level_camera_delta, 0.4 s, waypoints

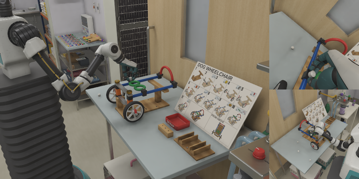R -53 567 1390, 3 100 -1, 90 -2 44, 16, tips 15 31 125, 24 63 125, 6 62 126, -10 43 56, -22 42 51. Base. Camera 734, -2 42 91, 100 5 0

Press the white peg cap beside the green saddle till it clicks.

R499495500500500500506t500497499i500502500m500502500r500498508l501497509 B500500500
